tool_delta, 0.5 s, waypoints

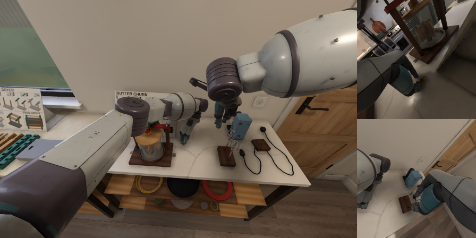R 184 359 401, -1 100 0, 75 0 66, 10, tips 21 36 154, 23 80 155, 9 54 93. L 45 654 545, -4 100 -7, 48 8 87, 9, tips 22 -38 153, 23 -79 155, 8 -54 93. Base. Head 4 41. Camera 676, 0 65 76, 100 0 0

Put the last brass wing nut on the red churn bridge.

R501500499500500500501t501500499i500500500m500500500 L500499497501500500493t499495501i500505500m500500499 B500500500
